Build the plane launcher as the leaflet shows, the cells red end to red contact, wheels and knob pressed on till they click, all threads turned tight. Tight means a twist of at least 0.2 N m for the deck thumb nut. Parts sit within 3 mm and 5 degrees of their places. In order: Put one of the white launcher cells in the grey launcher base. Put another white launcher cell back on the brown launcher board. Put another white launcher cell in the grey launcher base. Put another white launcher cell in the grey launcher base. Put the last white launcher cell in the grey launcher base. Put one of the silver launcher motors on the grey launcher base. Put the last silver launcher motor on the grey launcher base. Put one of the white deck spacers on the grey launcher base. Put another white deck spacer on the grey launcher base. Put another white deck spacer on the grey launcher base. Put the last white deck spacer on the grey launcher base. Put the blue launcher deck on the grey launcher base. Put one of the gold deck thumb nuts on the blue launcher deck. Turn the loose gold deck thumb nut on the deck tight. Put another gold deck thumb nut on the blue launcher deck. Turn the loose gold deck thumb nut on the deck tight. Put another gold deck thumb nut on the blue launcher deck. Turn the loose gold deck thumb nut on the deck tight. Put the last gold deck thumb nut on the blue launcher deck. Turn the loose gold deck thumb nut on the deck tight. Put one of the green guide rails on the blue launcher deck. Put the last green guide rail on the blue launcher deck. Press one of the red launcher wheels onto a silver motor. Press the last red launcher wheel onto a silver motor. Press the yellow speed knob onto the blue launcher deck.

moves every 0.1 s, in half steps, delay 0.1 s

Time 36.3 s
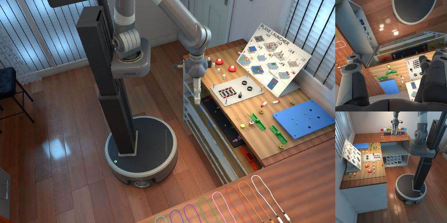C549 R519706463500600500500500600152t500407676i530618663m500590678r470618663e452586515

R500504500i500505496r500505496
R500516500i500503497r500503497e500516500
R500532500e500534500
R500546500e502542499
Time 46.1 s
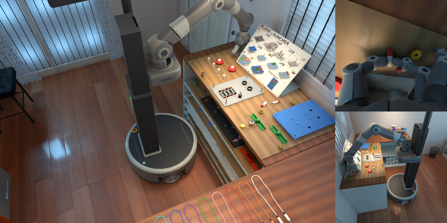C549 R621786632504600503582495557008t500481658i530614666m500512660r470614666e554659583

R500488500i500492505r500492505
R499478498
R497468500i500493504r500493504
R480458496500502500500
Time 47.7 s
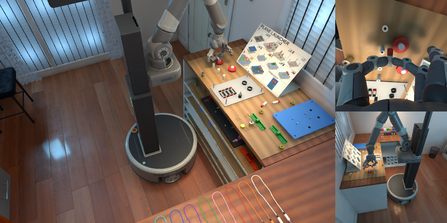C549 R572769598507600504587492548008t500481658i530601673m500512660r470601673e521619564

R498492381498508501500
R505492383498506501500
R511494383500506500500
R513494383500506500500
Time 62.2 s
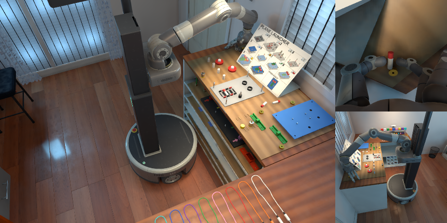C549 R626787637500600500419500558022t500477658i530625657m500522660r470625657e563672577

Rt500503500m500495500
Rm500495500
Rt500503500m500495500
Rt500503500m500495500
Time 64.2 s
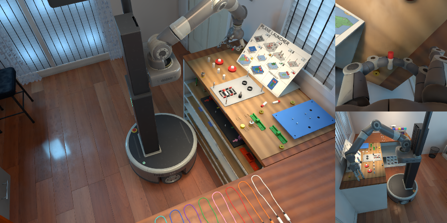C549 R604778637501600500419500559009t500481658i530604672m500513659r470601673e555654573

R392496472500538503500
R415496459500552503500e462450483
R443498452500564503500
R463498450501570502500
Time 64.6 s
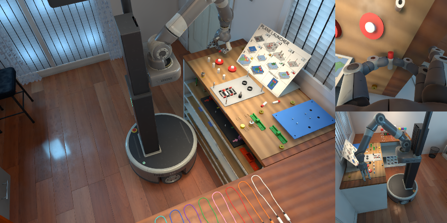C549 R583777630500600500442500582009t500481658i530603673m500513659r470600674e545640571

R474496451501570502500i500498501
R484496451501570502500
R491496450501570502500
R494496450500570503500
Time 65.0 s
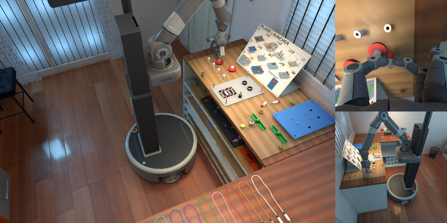C549 R578776619500600501494499600007t500482657i530602673m500512659r470600674e538632568

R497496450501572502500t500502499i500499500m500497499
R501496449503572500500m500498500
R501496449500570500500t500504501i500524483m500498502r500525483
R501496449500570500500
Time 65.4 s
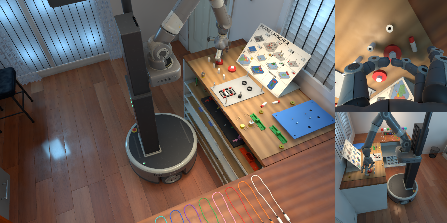C549 R578775607501600503548497588001t500484656i530601673m500508658r470600674e533628566

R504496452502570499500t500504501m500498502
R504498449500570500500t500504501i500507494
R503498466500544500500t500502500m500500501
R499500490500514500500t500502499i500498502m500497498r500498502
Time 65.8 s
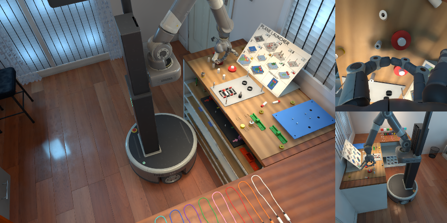C549 R578775596502600502585497552000t500488658i530624657m500508661r470624657e529625565

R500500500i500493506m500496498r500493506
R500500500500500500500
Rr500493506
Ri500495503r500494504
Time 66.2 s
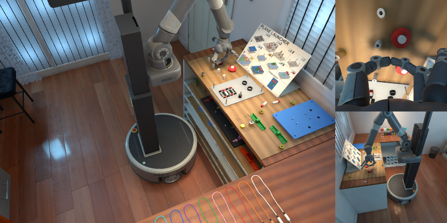C549 R578775596503600503587496549000t500488658i530619662m500508660r470618662e529624565

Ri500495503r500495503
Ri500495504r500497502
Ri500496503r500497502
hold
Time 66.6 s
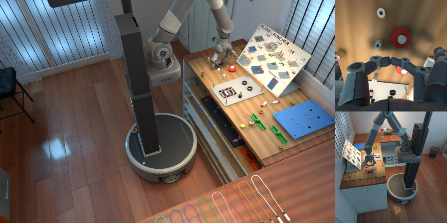C549 R578775596503600503587496550000t500488658i530614666m500507660r470613666e529624565

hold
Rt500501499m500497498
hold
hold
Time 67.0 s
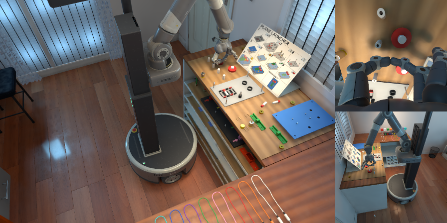C549 R578775596503600503587496550000t500488658i530611668m500507660r470611667e529624565

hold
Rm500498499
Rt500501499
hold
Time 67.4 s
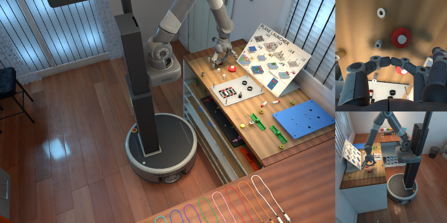C549 R578775596503600503587496550000t500487658i530611668m500507660r470611667e529624565

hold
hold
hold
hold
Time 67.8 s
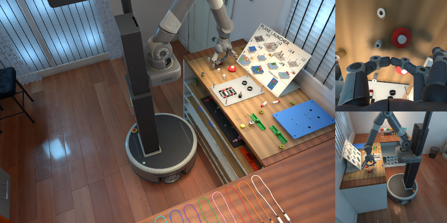C549 R578775596503600503587496550000t500487658i530611668m500507660r470611667e529624565

Rt500501499
hold
R500482500498500501500t500499499i500502499m500501499r500502499
R500458500497500503500t500492500i500508494m500509500r500507495
R500448500497500503500t500486502i500513490m500516500r500512491
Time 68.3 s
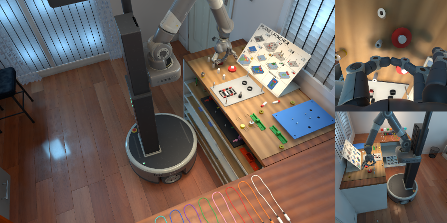C549 R578773596502600502587497550000t500487658i530611668m500507660r470611667e528624564

R500452500497500503500t500487501i500512490m500516501r500512491
R501468502t500491500
R500482500500500503500
R500492500i500501499
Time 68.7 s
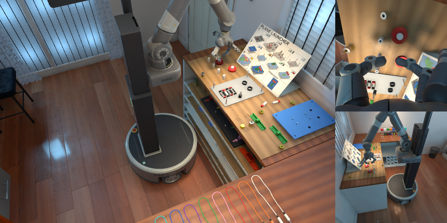C549 R578763596501600500587499550025t500475658i530624658m500523660r470624658e522620562

Rt500500501m500500499r500502498
Rt500500501m500499500
R500500500t500501500
hold
B499500498
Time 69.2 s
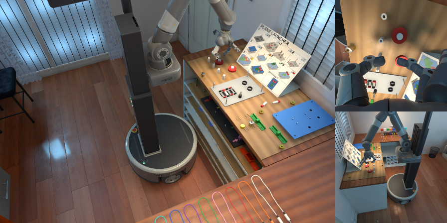C549 R578762596500600500587500550027t500473658i530625657m500524660r470623659e521619562

B498500493
B497500487
B496500480
B494500474
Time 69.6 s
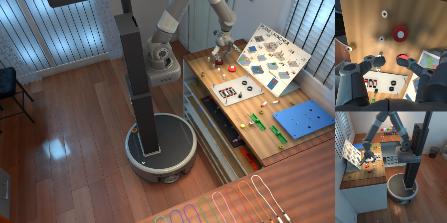C549 R578762594500600500588500548027t500474658i530625657m500524660r470623659e521619561

R500500497 B492500469
B490500463
B489500457
B488501452
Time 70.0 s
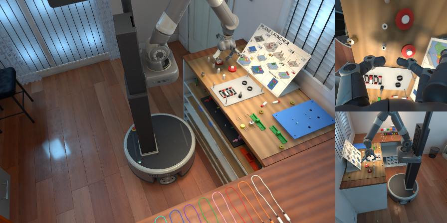C549 R580762581500600500592500540027t500474658i530625657m500524660r470623659e519619554

B487501447
B486501443
B485501439
B484501435
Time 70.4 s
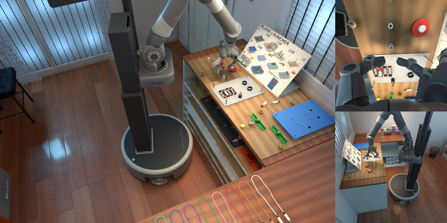C549 R579762561500600500597500524027t500474658i530625657m500524660r470623659e515619544

B483501431
R500500497 B482501427
B481502424
B480502422
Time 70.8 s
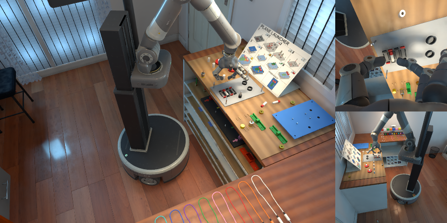C549 R573762534500600500600500504027t500474658i530625657m500524660r470623659e507619531

B480502421
B480502419
B479502418
B479502418
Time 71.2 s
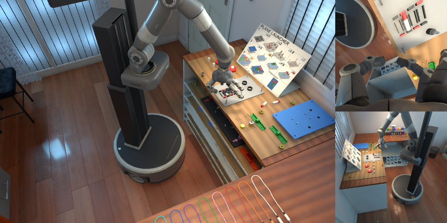C549 R559762505500600500598500479027t500474658i530625657m500524660r470623659e494619518

R498498501 B479502418
B479502418
B479502418
B480502419
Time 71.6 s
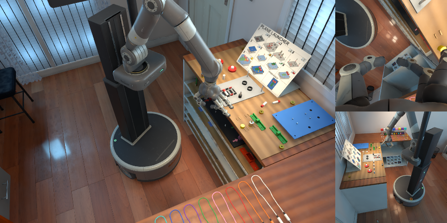C549 R537762480500600501589500454027t500474658i530625657m500524660r470623659e478619509

B480502421
B481502423
B481502427
B482502429
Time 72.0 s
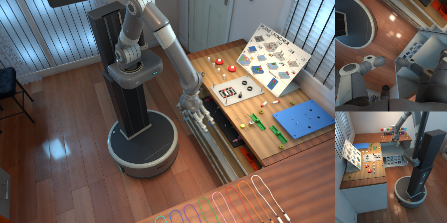C549 R511762461500600500575500434027t500474658i530625657m500524660r470623659e461619504

B483502432
B484502435
B485502440
R501500502 B486501444
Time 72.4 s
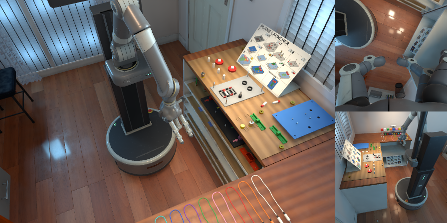C549 R485762451501600500559500419027t500474658i530625657m500524660r470623659e445619504

B487501448
B488501451
B489501457
B491501462
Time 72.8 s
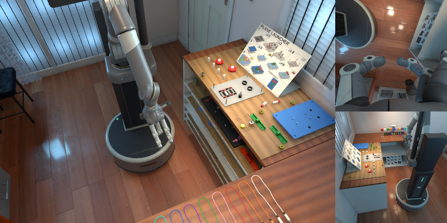C549 R464762448501600500545500410027t500474658i530625657m500524660r470623659e433619506

B492501468
R502500499 B494501473
B495501479
B497501485
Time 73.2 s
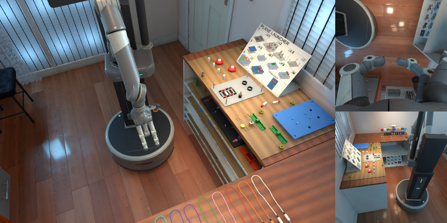C549 R451762447501600500535500406027t500474658i530625657m500524660r470623659e426619508

R503500500 B498501491
B498501497
B494501506
B486501517
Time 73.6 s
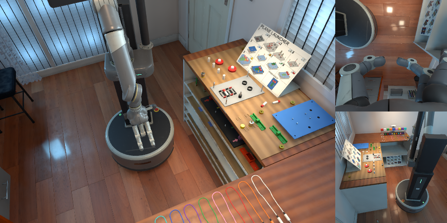C549 R447762447501600500532500405027t500474658i530625657m500524660r470623659e425619509

B476500531
R501498504 B467499545
B459498556
B453497563
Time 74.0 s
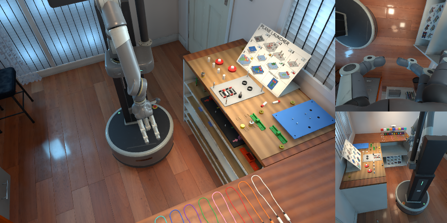C549 R454762459501600500539500408027t500474658i530625657m500524660r470623659e427619520

R500498503 B447496569
B441496574
B437495578
B434494582
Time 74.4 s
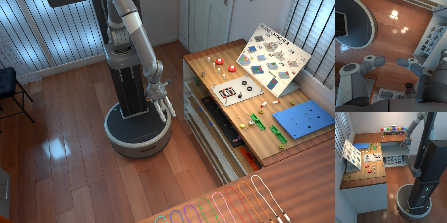C549 R471762492500600500556500417027t500474658i530625657m500524660r470623659e433619546

R501500502 B433494582
B434494579
R499500498 B435494577
B437494573
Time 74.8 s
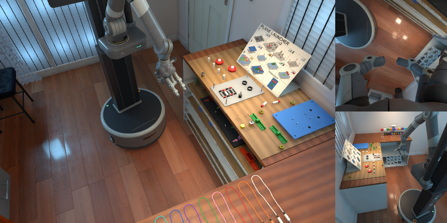C549 R483762537500600500574500433027t500474658i530625657m500524660r470623659e433619580

B440494567
B446495560
B452496551
R499500496 B459497543
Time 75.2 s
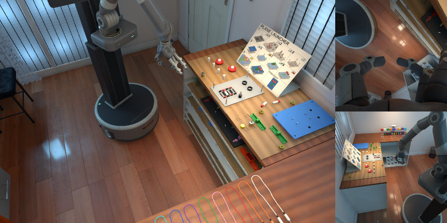C549 R484762580500600500587500451027t500474658i530625657m500524660r470623659e425619610

B467497535
B476498526
B485498514
R500502494 B494498506
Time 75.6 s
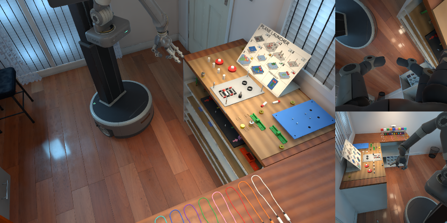C549 R479762602500600500593500462027t500474658i530625657m500524660r470623659e417619626

B501498507
B505498518
R501500502 B508498533
B512499545
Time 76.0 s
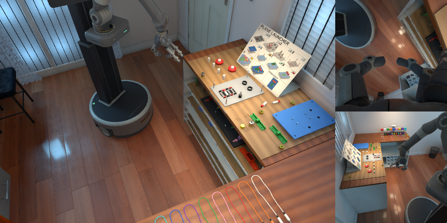C549 R480762604500600500593500464027t500474658i530625657m500524660r470623659e418619627

R501500502 B515499555
B517499564
R500500503 B519500573
B521500580
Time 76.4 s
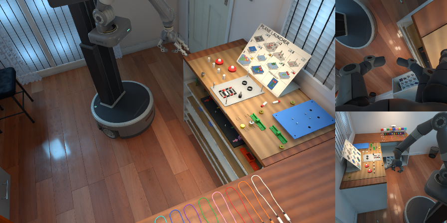C549 R492762618500600501597500477027t500474658i530625657m500524660r470623659e427619632

R501500502 B522501584
B523501587
B523501587
B522501585
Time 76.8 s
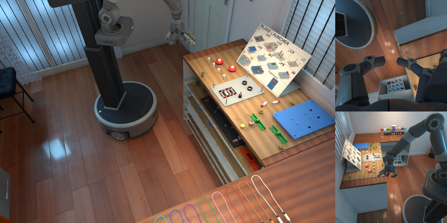C549 R506762643500600501600500499027t500474658i530625657m500524660r470623659e440619642

B521501580
B519501573
B517501564
B514501553
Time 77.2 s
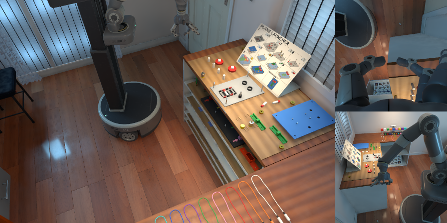C549 R514762670500600500598500521027t500474658i530625657m500524660r470623659e450619655

B511500540
R500500497 B507500527
B504500513
R500500497
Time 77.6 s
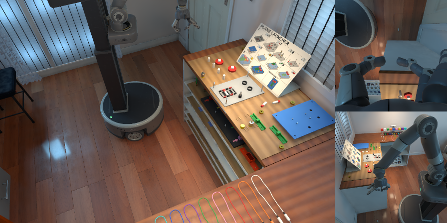C549 R516762685500600500595500533027t500474658i530625657m500524660r470623659e454619663

hold
hold
hold
hold
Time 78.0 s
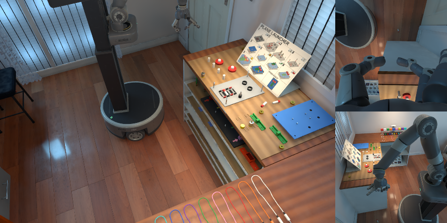C549 R516762686500600500594500533027t500474658i530625657m500524660r470623659e454619663

hold
hold
hold
hold
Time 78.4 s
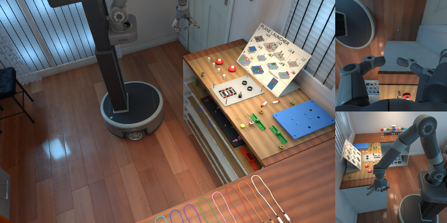C549 R516762686500600500594500533027t500474658i530625657m500524660r470623659e454619663

R500504500
R500512500e500512500
R500518500e497520500
R500522500e497526500
R500528500e500530500
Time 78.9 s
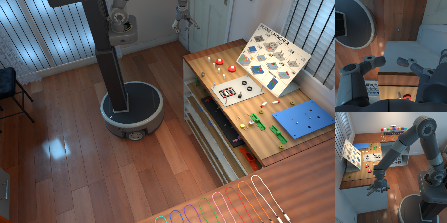C549 R516765686500600500594500533027t500474658i530625657m500524660r470623659e454622663

R500536500e500536500
R500542500e500540500
R500546500e503544500
R500550500e506544500
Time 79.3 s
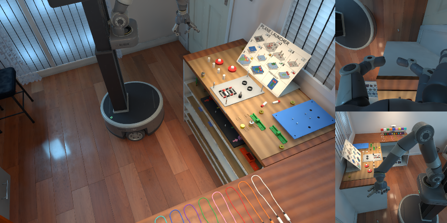C549 R516773686500600500594500533027t500474658i530625657m500524660r470623659e454630663

R500548500e504542502
R499540498e500540500
R499540498e500540500
R500540500e500540500
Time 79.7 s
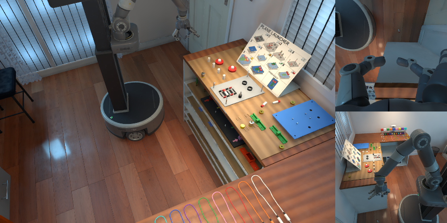C549 R516783686500600500594500533027t500474658i530625657m500524660r470623659e455640663

R500540500e500540500
R500536500e497538500
R500538500e500540500
R500538500e500540500
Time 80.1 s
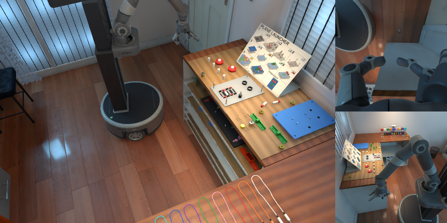C549 R516792686500600500594500533027t500474658i530625657m500524660r470623659e455648663

R500540500e500540500
R500540500e500540500
R500538500e500540500
R500536500e497538500
